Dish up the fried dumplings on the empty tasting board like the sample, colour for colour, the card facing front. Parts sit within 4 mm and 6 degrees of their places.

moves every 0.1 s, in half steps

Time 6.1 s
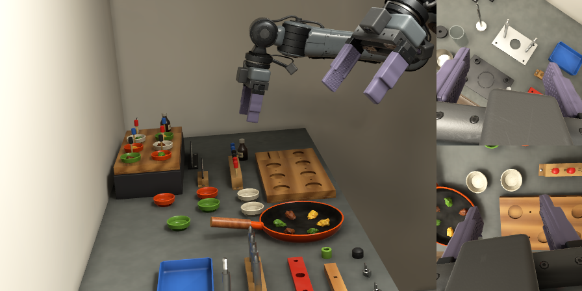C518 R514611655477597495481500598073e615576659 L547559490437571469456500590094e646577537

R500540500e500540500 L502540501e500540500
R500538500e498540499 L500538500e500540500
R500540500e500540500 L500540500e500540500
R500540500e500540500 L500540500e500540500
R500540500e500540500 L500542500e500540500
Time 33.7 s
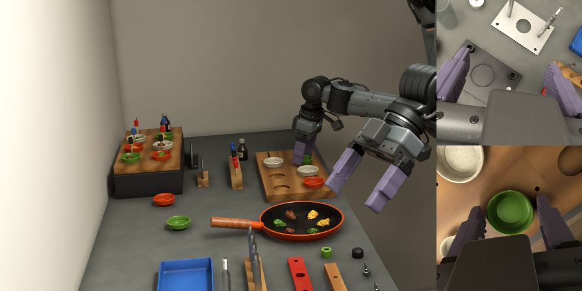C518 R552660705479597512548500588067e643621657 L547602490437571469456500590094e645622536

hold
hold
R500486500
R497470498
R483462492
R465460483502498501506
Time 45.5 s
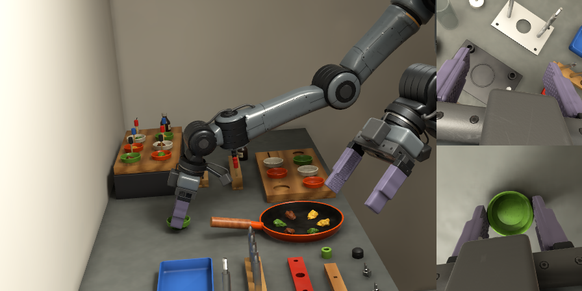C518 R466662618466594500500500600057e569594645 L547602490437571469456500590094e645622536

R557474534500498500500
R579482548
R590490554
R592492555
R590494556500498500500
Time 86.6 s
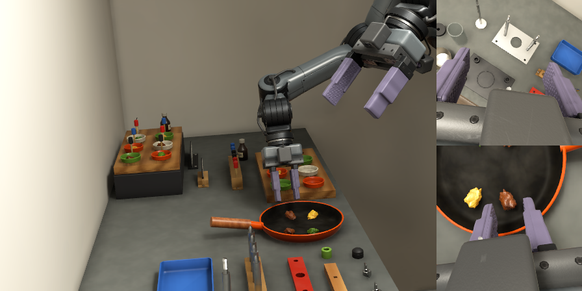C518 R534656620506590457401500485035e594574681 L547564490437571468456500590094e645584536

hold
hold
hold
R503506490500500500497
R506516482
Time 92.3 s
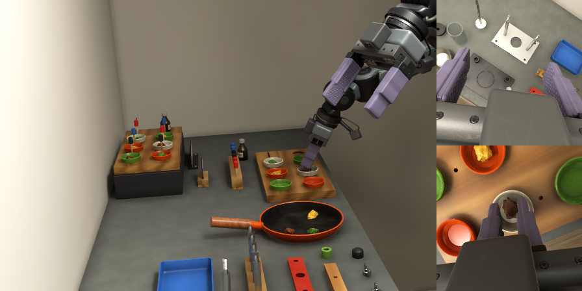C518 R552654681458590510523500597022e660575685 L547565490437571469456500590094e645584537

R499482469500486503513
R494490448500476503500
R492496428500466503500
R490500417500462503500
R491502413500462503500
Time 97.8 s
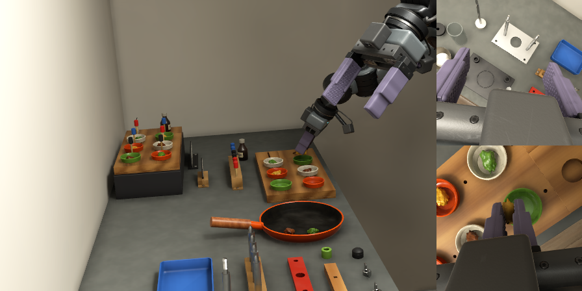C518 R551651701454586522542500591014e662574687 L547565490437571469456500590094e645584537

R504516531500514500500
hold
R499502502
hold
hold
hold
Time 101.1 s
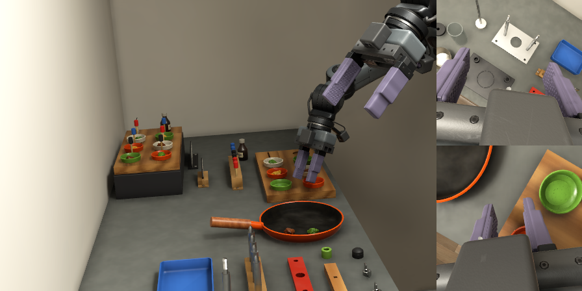C518 R546653646464588469434500576035e640577696 L547565490437571469456500590094e645584536

R492502388501430498500
R493502387501430498500
R493500387501430498500
R495500391501432498500
R494502395503432500500
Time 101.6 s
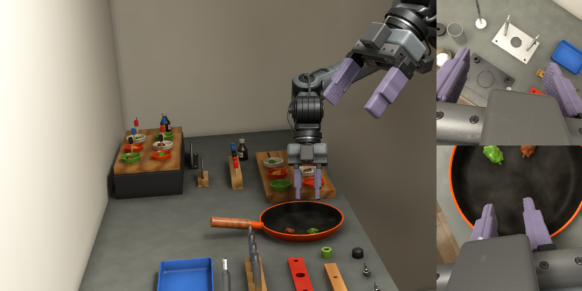C518 R545654612495589455401500511035e611579685 L547565490437571468456500590094e645584536

R496504404503434500500
R496510426503448500500
R498516453501466498500
R500512480501484498500
R501502496500496500500
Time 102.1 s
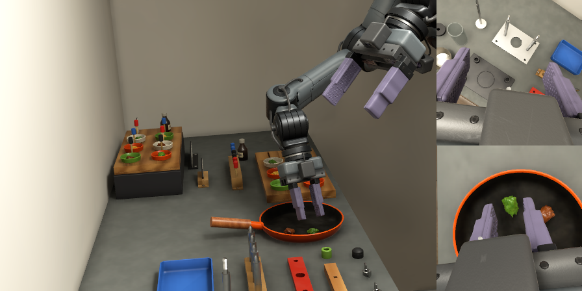C518 R544657595513590458405500470035e591575669 L547565490437571468456500590094e645584536

R502500501
hold
R501502498500500500497
R504506491500500500496
R507514485
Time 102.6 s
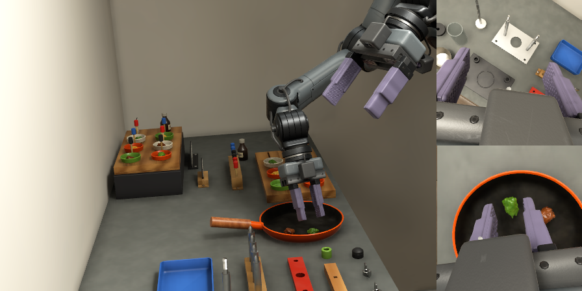C518 R545657594514590459405500469035e592575668 L547565490437571469456500590094e645584537

R505530486
R502540497
R499528502500502500497
R499510502
R498502499500500500497
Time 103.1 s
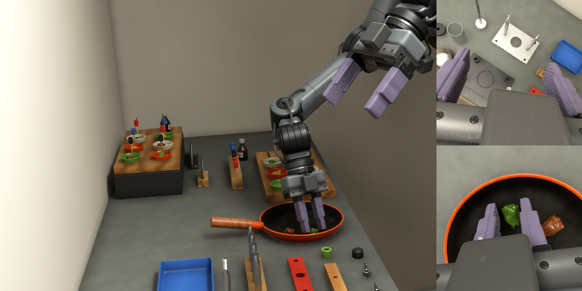C518 R546664593514590458405500470028e591575665 L547565490437571469456500590094e645584536

hold
R500500500500500500497
hold
R500500500500500500497
hold
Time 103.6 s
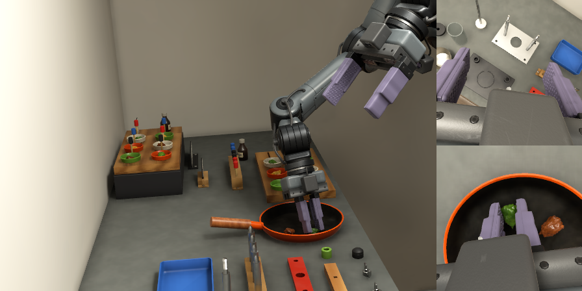C518 R546664593514590458405501470019e591575665 L547565490437571469456500590094e645584537

R500496500500504500497
R500482507500520500500e535516519
R500470520502538501497
R506468545500552500500
R506468568500560500500
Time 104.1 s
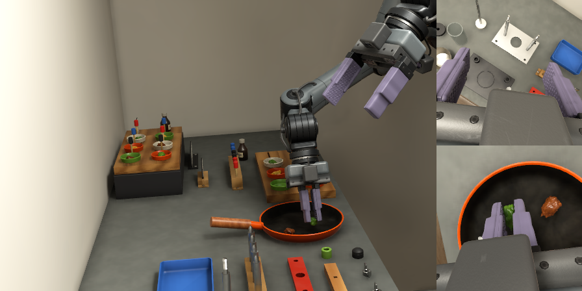C518 R546658597502590457400500496014e603579673 L547564490437571469456500590094e644584537

R508476584500562500500
R509486590499564502500
R511492591500564500500
R512492593500562500500
R511492594500562500500e593488533
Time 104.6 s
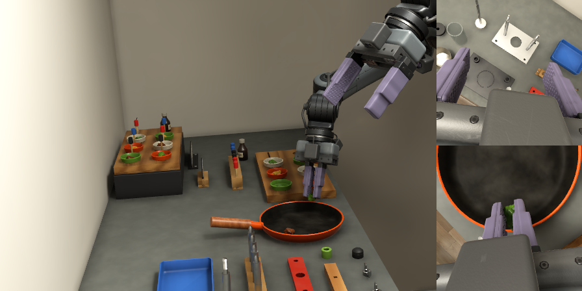C518 R548654622477590463416500554014e629580690 L547565490437571469456500590094e644584537

R513494595500562500500
R513494595502562501500
R511494594502562501500
R512494590500564500500
R511498581500562500500
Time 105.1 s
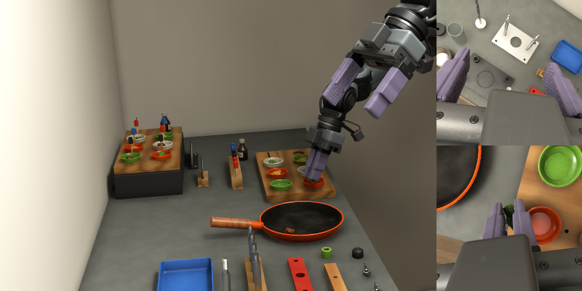C518 R552652649460590483462500592014e651575695 L547565490437571469456500590094e645584537

R508506562502556501500
R505512539502546501500
R504512518500526500500
R502506504500508500500
hold
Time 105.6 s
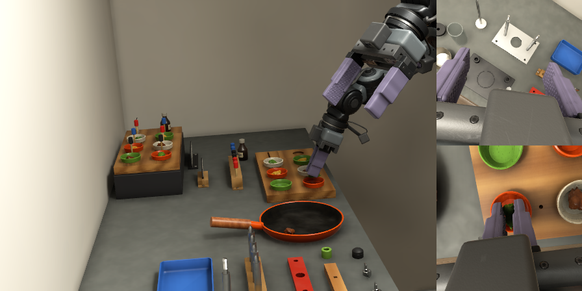C518 R553654659457590498495500600014e656575692 L547565490437571469456500590094e645584537

R498500499
hold
hold
R500510500
R500518500
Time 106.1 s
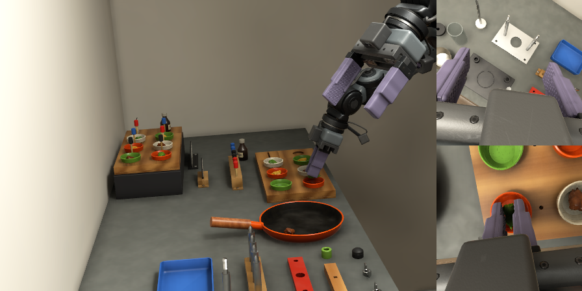C518 R553654659457590498495500600014e656575692 L547565490437571469456500590094e645584537

R501520498
R500518500
R502514501
R500510500500500500508
hold
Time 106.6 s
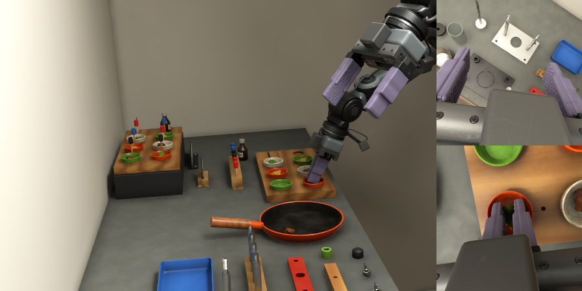C518 R553659659457590498495500600014e655575691 L547565490437571469456500590094e645584537

hold
hold
hold
hold
hold
hold
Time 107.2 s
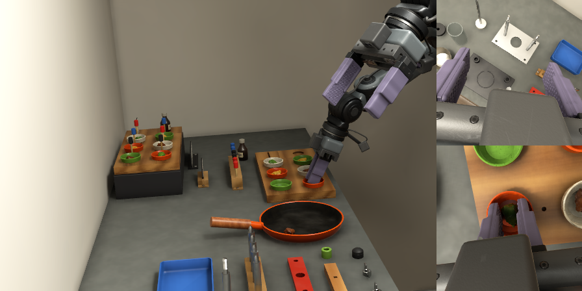C518 R553659659457590498495500600022e655575691 L547565490437571469456500590094e645584537

R500496500
R500488500
R500480500
R500476497
R493476482500494500500
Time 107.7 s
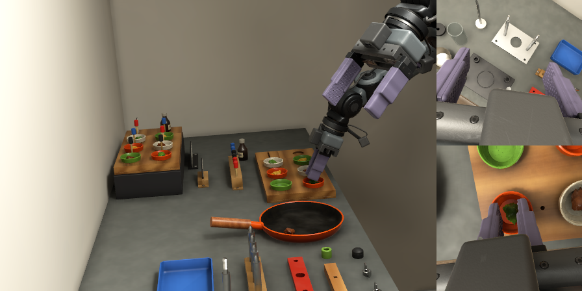C518 R553656659457590498495500600022e656575692 L547565490437571469456500590094e645584537

R486480462500486503513
R476490436500476503500
R469498416499468504500
R464500405499464504500
R465500401498464503500
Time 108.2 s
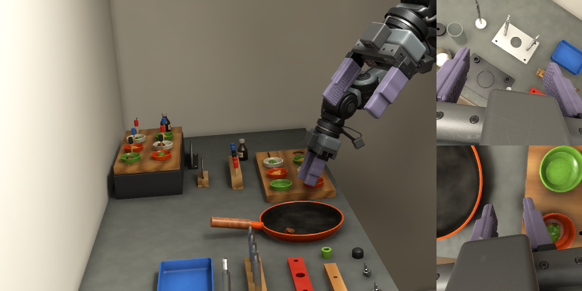C518 R546653640456589487471500596035e647578689 L547565490437571469456500590094e645584536

R465502401498464503500
R466502399498464503500
R467502402498464503500
R467502402498464503500
R467502405498464503500
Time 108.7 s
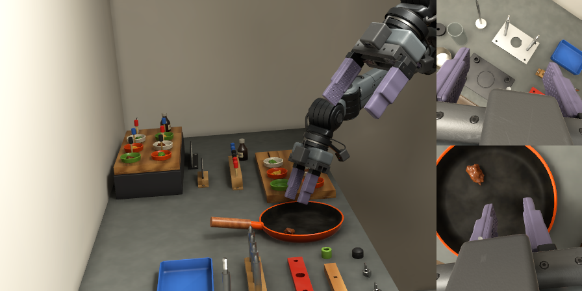C518 R537654612461587470440500580035e630583679 L547565490437571468456500590094e645584536

R471504413498466503500
R480510434497472500500
R488516460497482500500
R493512482
R501504496500498500500
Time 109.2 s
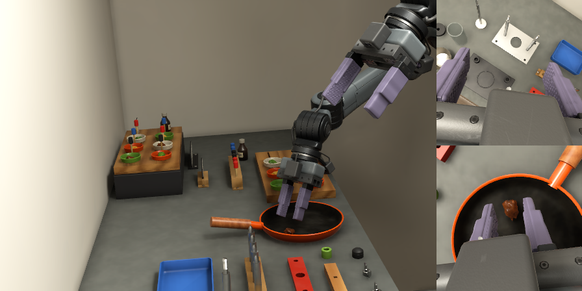C518 R532656596467586461424500565035e618583670 L547565490437571469456500590094e645584536

hold
hold
hold
hold
R493506492500500500497
R490514487500500500496
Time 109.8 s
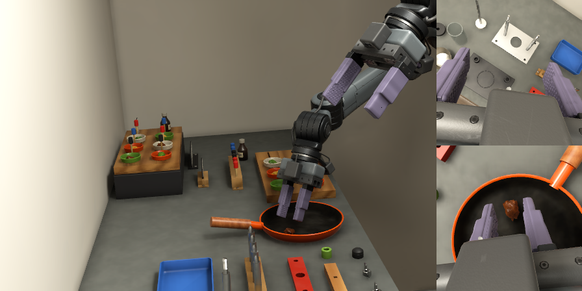C518 R531657596467586461424500565035e617583670 L547565490437571469456500590094e645584537

R493528490
R500540497
R500530500500500500497
hold
R500502500500500500497
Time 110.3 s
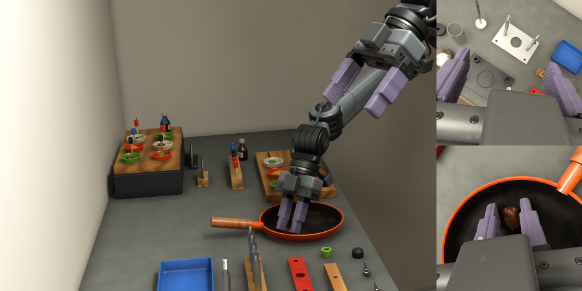C518 R530664594467586461424500565028e614583667 L547565490437571469456500590094e645584536

hold
R502500501500500500497
hold
R500500500500500500497
hold
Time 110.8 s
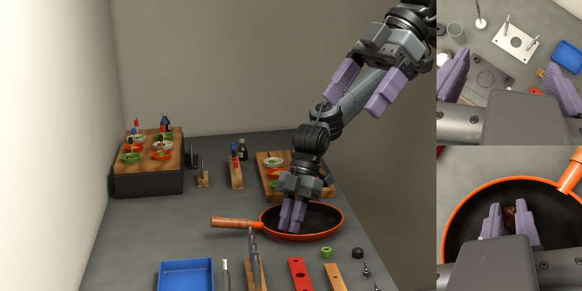C518 R530664594467586461424500565019e614583667 L547565490437571469456500590094e645584537

R500496500500502500497
R502482511500506500500
R501466528500512500497
R499462557500524500500
R498468584500534500500
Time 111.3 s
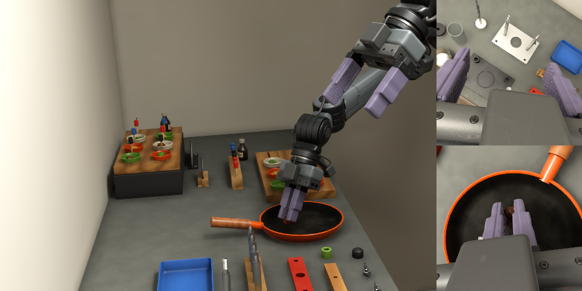C518 R531658599464586463429500570014e620583671 L547565490437571469456500590094e645584537

R502478597500536500500
R501486601500536500500
R500490606500536500500
R500490606500536500503
R503490605502536501500
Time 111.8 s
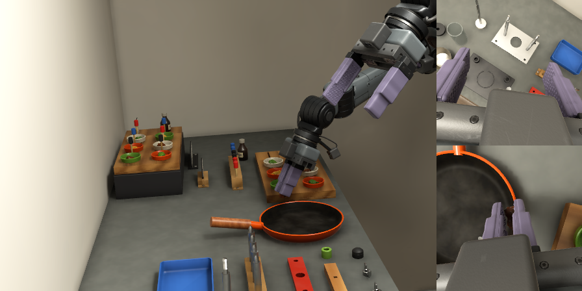C518 R531653629453586479460501592014e633582682 L547565490437571469456500590094e645584537

R501492604502536501500
R502494600500536500500
R502496592500536500497
R502504570500528500500
R502510544500518500500
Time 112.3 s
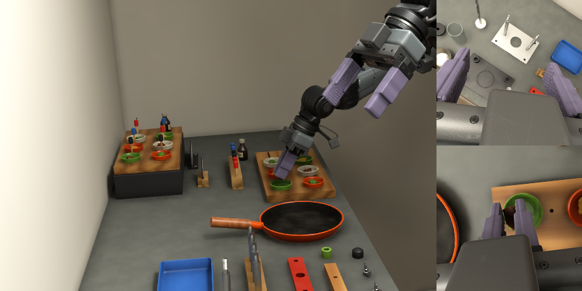C518 R531652655449586495492500600017e641580687 L547565490437571469456500590094e645584537

R499510522500508500496
R500506507
R500502500
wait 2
R500500500500500500503
R500502500
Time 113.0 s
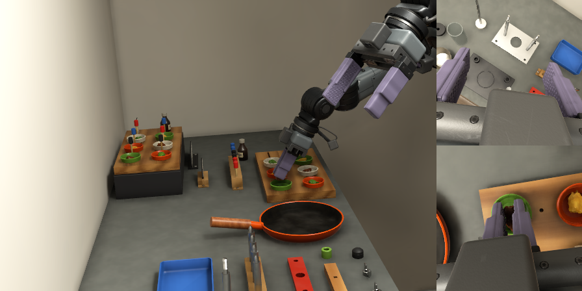C518 R531653658449586497495500600014e642580687 L547565490437571469456500590094e645584537

R500510500
R498518499
R498520499500500500497
R500518500
R500514500500500500509
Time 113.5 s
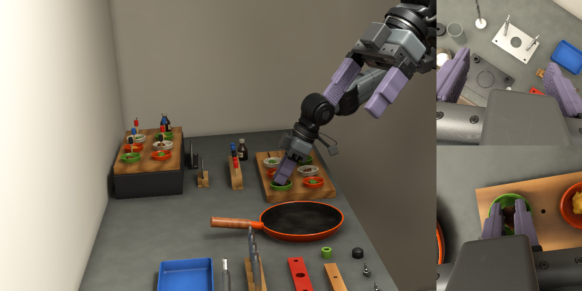C518 R531658658449586497495500600017e640580686 L547565490437571469456500590094e645584537

R500510500500500500510
R500504500500500500508
R500500500
hold
hold
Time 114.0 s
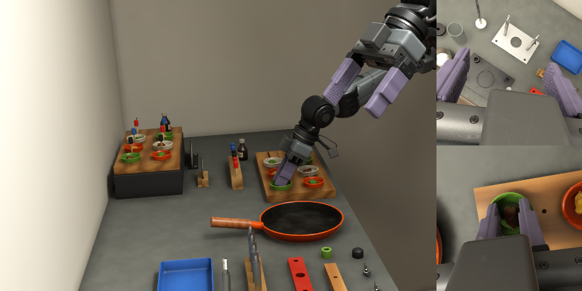C518 R531659658449586497495500600023e640581686 L547565490437571469456500590094e645584537

hold
hold
hold
R500494500
R500488500
R500482500
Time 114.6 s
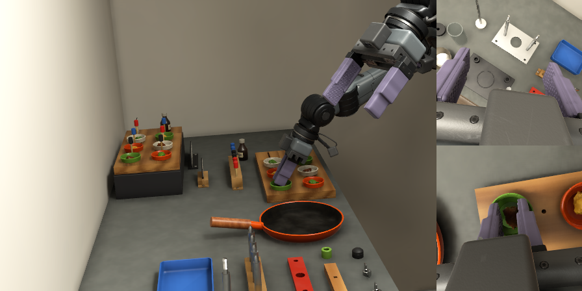C518 R531658658449586497495500600022e640580686 L547565490437571469456500590094e645584537

R500476500501502498500
R496476505501510496500
R490482510500518493503
R481484515498526489500
R476484522498532486500
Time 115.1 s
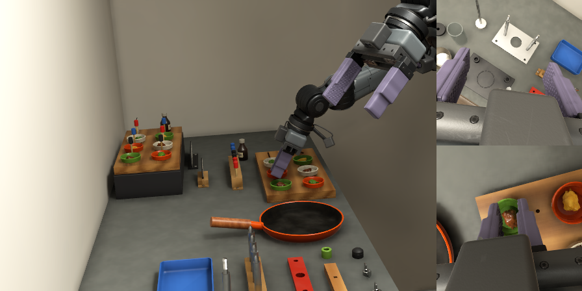C518 R529652660454589503508500600026e638581683 L547565490437571469456500590094e645584537

R469484527498534483500
R463486529497534485500
R459486531497534485500
R459486531497534485500
R460486530494534485500
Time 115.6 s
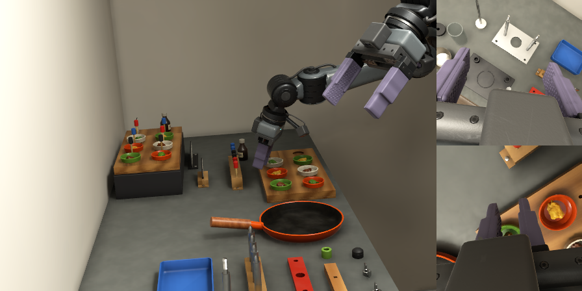C518 R518648668471595513540500591025e623583675 L547565490437571469456500590094e645584536

R460486530493534487500
R461488528491534488500
R464488528491534488500
R470492523491534488500
R475498516491534488500
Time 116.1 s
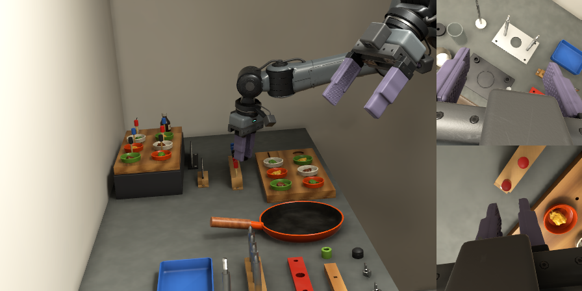C518 R508645676487598512568501573025e605580669 L547565490437571469456500590094e645584536

R484504511492528491500
R490506507492522494500
R498506503495512496500
hold
hold
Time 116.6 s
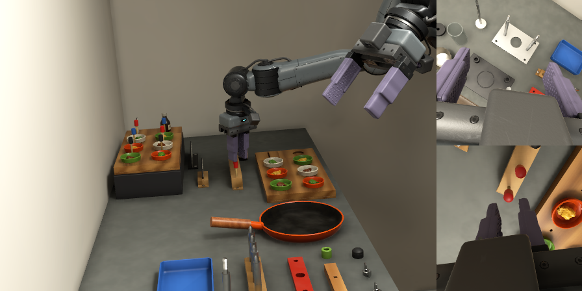C518 R506646677494600508580500561025e598578667 L547565490437571469456500590094e645584537

hold
hold
R499500502
R500500503
hold
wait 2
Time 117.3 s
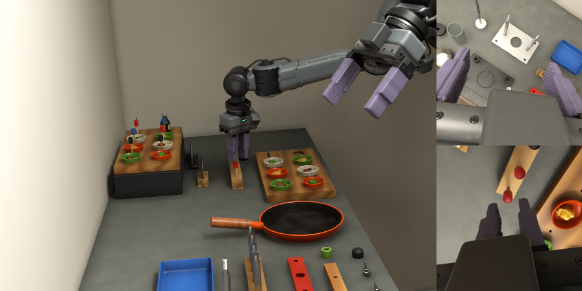C518 R506646678494599508579500561025e598578667 L547565490437571469456500590094e645584537

R491506508
R485514516
R489524514
R496534505500502500485
R503526500
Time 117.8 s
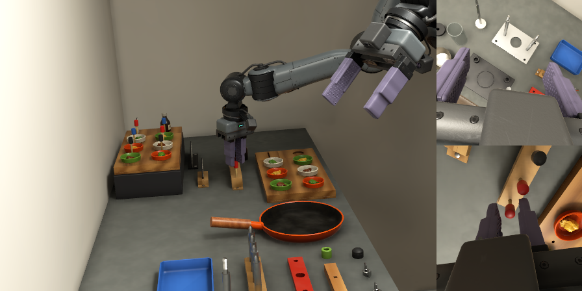C518 R503650680494600508579500561025e595576667 L547565490437571469456500590094e645584537

R500510500
hold
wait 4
R500500500500500500497
hold
hold
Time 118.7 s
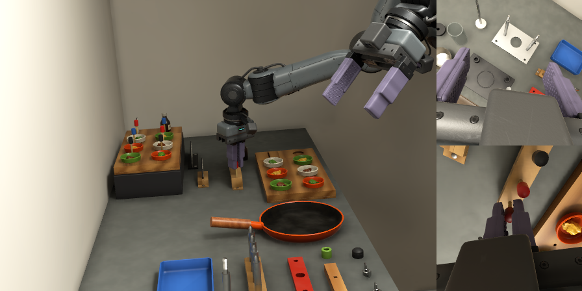C518 R504653680494600508580500560012e594576667 L547565490437571469456500590094e645584537

R501488498
R501476498
R500464500
R502456501
R515458504
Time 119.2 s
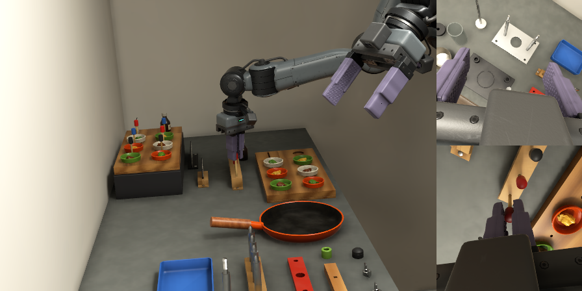C518 R504645680494599508580500560012e596577668 L547565490437571469456500590094e645584537

R534466508500498500500
R561480516
R583492523
R597500524
R600504524
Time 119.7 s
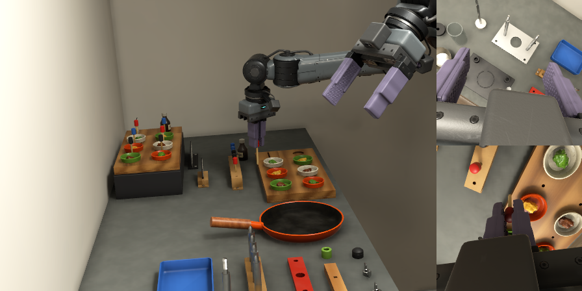C518 R522640685493599508579501561012e615583669 L547565490437571469456500590094e645584537

R599506525501498498500
R598508527
R595512524500498500500
R587516521
R562524515
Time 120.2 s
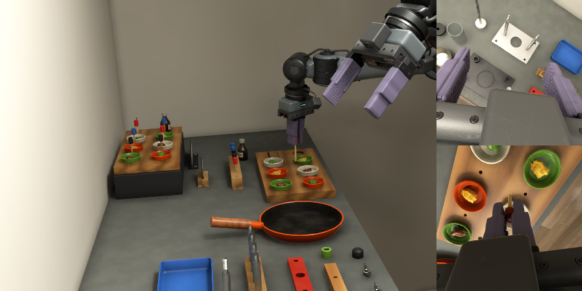C518 R546642691493599508578500562012e640584665 L547565490437571469456500590094e645584537

R534528508
R512520504
R503508502
R500502500
hold
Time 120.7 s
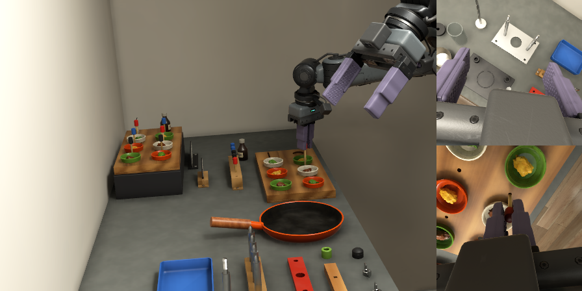C518 R553647693493599508578500562012e643583663 L547565490437571469456500590094e645584537

hold
hold
R499502502
R498506503
R498510503
R500514500
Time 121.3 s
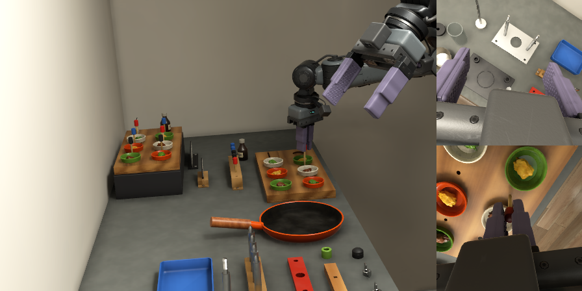C518 R553648694493599508578500562012e643583663 L547565490437571469456500590094e645584537

R501510498
hold
hold
R503500500
R503494500
R501490498
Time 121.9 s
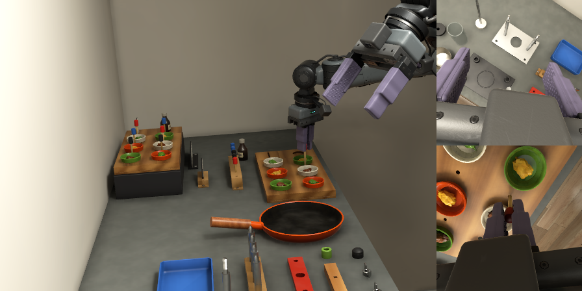C518 R553648693493599508578500562012e643583663 L547565490437571469456500590094e645584537

R498490499
hold
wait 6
R501502498
R501506498
R501512498
